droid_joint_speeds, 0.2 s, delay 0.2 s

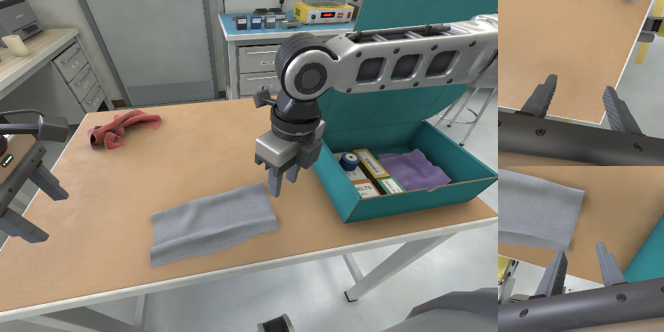R joints 102 49 -98 126 98 -86 49, 341 -160 86, -1 0 -100, 45 -89 -1, 40. L joints 114 57 -108 121 102 -86 -35, 371 217 113, 0 0 -100, -99 11 0, 63. Torso joints 318. Base. Head -17 46. Camera 117 -24 392, 67 -21 -72, -30 -96 0

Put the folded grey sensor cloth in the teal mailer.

[-0.10, -0.54, 0.01, -0.20, -0.06, 0.09, 0.83, 0.50, 0.00, 0.00, 0.00, 0.00, 0.00, 0.00, 0.00, 0.43, 0.000, 0.000, 0.000, 0.00, 0.00, 0.00]
